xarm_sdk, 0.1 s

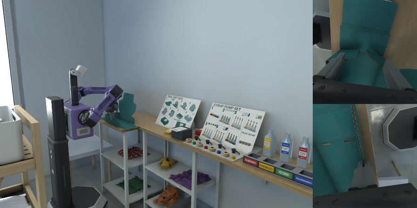R 374 -24 63, 13 0 -99, -99 1 -13, 2. L 463 148 84, 1 -6 -100, 100 -1 1, 89. Base. Camera -615 -1942 602, 60 77 -19, 79 -62 0
right.set_servo_cartesian([373.6, -24.0, 63.2, -172.7, 0.1, -90.4])
right.set_gripper_position(21)
left.set_servo_cartesian([462.6, 148.3, 84.1, 179.6, 3.2, 89.2])
left.set_gripper_position(805)
base.move(0.0, 0.0, 0.0)

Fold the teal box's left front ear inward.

right.set_servo_cartesian([375.2, -24.2, 58.5, -173.0, 0.0, -90.1])
right.set_gripper_position(0)
left.set_servo_cartesian([462.8, 148.2, 76.5, 180.7, 2.8, 88.8])
left.set_gripper_position(742)
